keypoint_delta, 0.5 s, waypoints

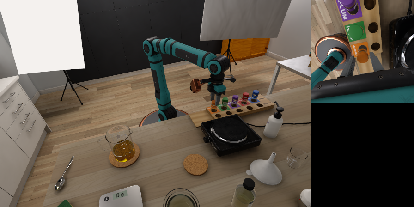R 281 601 796, 0 100 0, 23 0 -97, 44. Base. Camera 1603, -7 59 81, 99 12 0

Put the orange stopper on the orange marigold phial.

R498461509498500512503500490 B500500500
